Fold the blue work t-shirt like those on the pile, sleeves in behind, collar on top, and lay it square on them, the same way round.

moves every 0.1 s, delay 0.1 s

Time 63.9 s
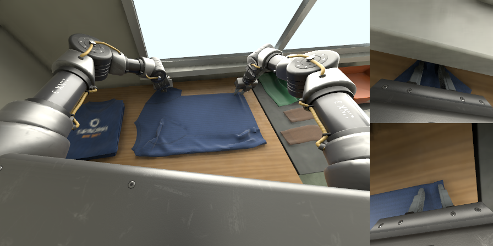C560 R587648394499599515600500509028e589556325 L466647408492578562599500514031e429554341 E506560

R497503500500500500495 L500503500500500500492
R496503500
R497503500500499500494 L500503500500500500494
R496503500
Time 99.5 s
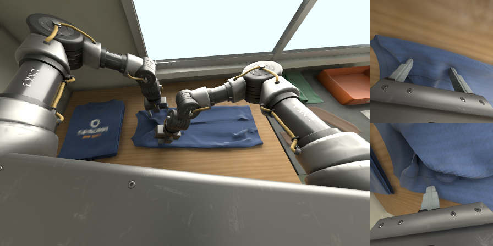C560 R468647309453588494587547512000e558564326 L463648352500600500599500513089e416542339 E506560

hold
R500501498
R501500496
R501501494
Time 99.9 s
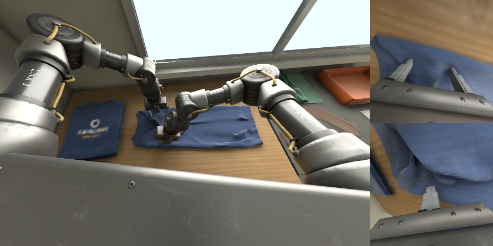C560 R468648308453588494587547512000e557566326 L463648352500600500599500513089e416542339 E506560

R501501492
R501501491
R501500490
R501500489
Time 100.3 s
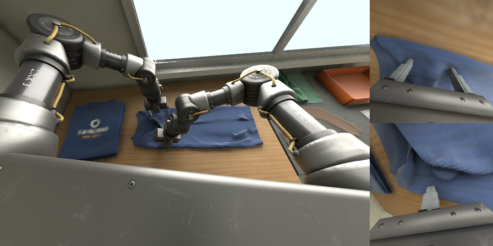C560 R468648306453588494587547512000e557567326 L463648352500600500599500513089e416542339 E506560

R501501488e499500500
R502501489e499500500
R502500489e499500500
R501500490e500502500
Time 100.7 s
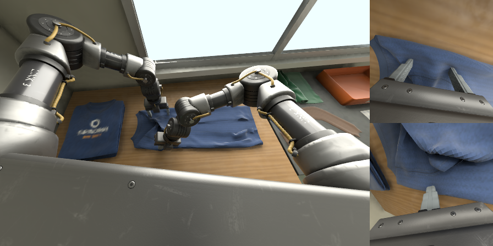C560 R469648301453588494587548512000e557567325 L463649352501600500599499513089e416542339 E506560

R501500491e499503499
R501501492e499503499
R501500495
R500500497
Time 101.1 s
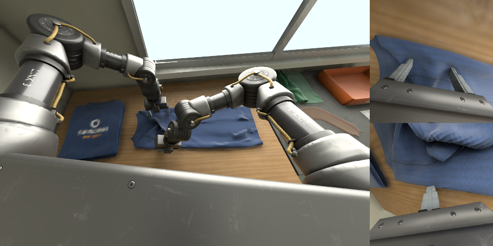C560 R469649298453588494587547512000e557568325 L463649352500600500599499513089e416542339 E506560

hold
hold
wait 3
R501501500
hold
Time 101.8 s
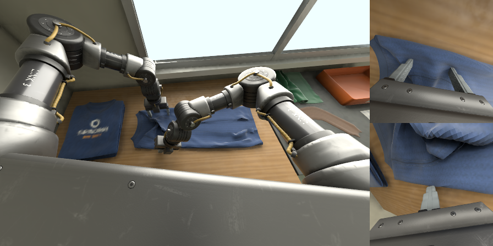C560 R469648298453588494587547512000e556568325 L463649352500600500599500513089e416542339 E506560

hold
hold
R500495500
R500490501
R500486503500500499500
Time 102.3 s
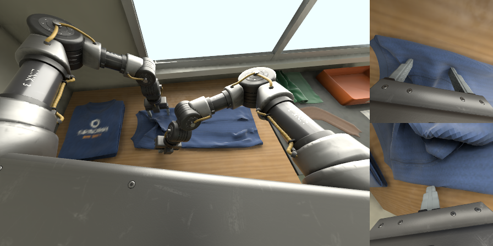C560 R469648297453588494587547512000e556568325 L463649352500600500599500513089e416542339 E506560

R499487506500500498500
R498491510
R497496514500500498500
R497500519500500498500
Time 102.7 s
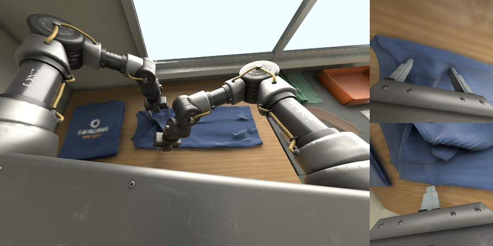C560 R469644300454589494588546512000e555563326 L463649352500600500599500513089e416542339 E506560

R496500522500500498500
R496500520e496492501
R497500516501500499500
R499503509
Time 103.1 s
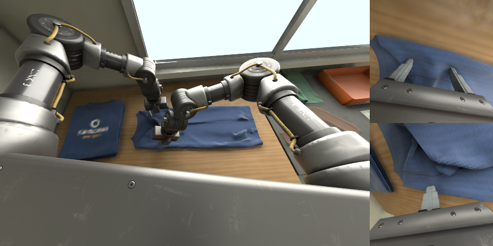C560 R467643307457590494589544512000e554561326 L463649352500600500599500513089e416542339 E506560

R500506505
R500511501
R500513501
R500512500
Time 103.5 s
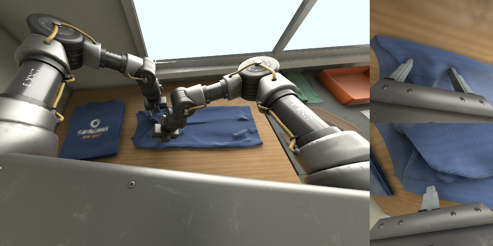C560 R467645310457590494589543512000e554561326 L463648352500600500599500513089e416542339 E506560

R500509501
R500505500
hold
hold
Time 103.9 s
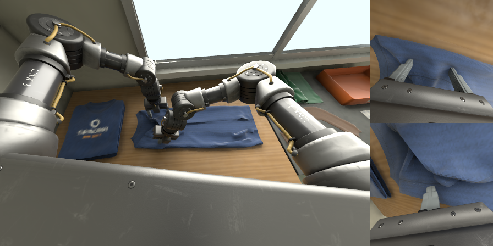C560 R467649310457590494589544512000e553564326 L463648352500600500599500513089e416542339 E506560

hold
L500502502
L499502503
L499503504
L499503505
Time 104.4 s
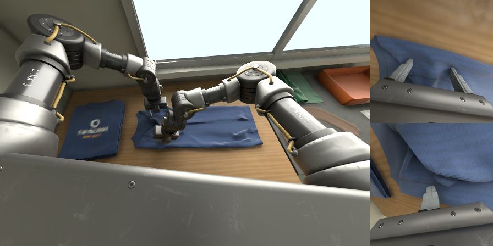C560 R467649310457590495589544512000e554564326 L463649352501600500599499513089e416542339 E506560

L499503506
L498502508
L497502510500499501500
L497502511
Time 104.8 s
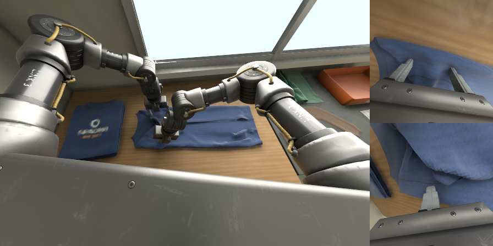C560 R467649310457590495589544512000e554564326 L463649354501600500599499513089e416543339 E506560

L497503511
L497503512
L497502512
L497502512
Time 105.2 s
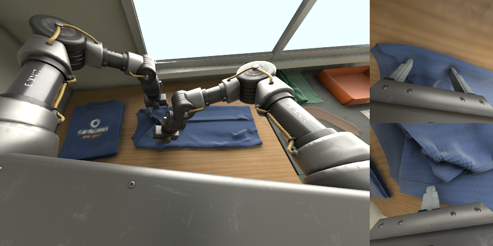C560 R467649310457590495589544512000e553564326 L462649358501600500599499513089e416543339 E506560

L497502511
L497502510
L497502509
L498502507
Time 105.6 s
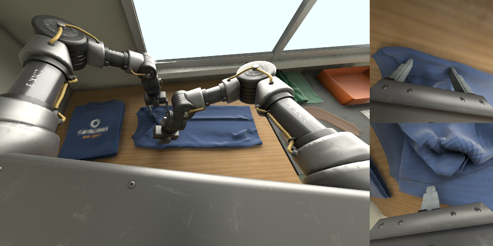C560 R467648310457590495589544512000e553564326 L461649362500600500599500513089e417543339 E506560

hold
L499502503
hold
hold
hold
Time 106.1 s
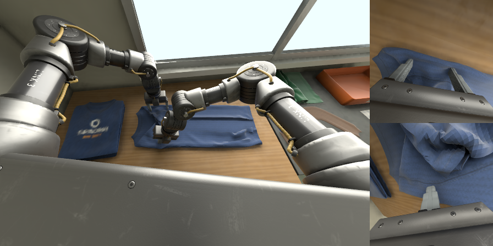C560 R467649310457590495589544512000e553564326 L461649363500600500599500513089e418543339 E506560

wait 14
R501500500 L499498502
R501496501 L499495501
R502489501500500499500 L500489500
R503484500500500498500 L501485499
R505481500500500498500 L502483498
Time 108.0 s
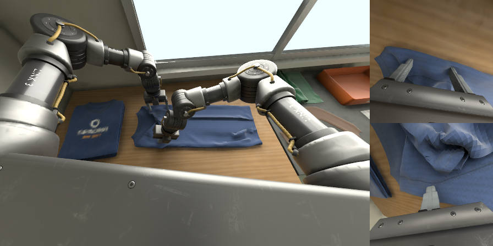C560 R467647310457590495589543512000e554562326 L461647363500600500599500513089e417542339 E506560

R506484500500500498500 L502485498
R508487503500499497500 L504488500500499500500
R512490506501498496510 L506490504501498500496
R518491512502496495508 L511491507501496500500
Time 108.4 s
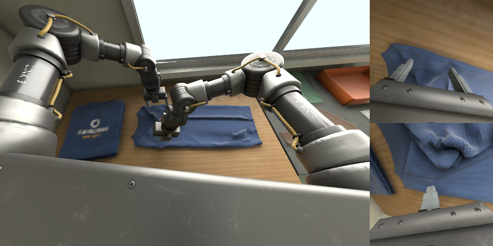C560 R469641310459591495590541512000e554557327 L461642362500600500599500514089e416538339 E506560

R525492516502494494514 L514491510502495500491
R530492521503493493500 L519492513502493501500
R535493525504492493517 L522492516503491501494
R539493528505490492500 L525493518503490501500
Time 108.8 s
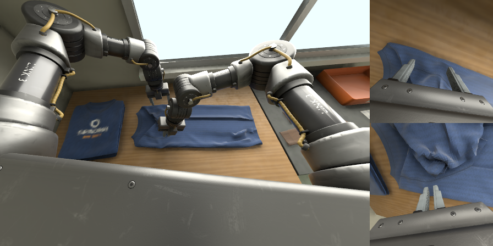C560 R477638315466594495592534519011e558550328 L466638365500600502598500519080e421537339 E506560

R542494530505489491508e517476500 L526492520503489501494e531498503
R544494531506489491500e517475500 L527493520503488501500e535499502
R544494533506489492509e517477499 L527493521504488501495
R543494532506489492500 L528494520504488501500
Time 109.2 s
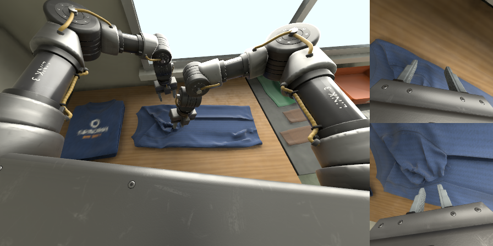C560 R494635327478598498591521535031e565541328 L476635374498600506594500534068e433536340 E506560

R542495532506489492507 L528495520504489502495
R539496529506490493500 L526495519503489502500
R537496527506491494505 L523495518503490502500
R531496523506492495500 L520496516503491501500
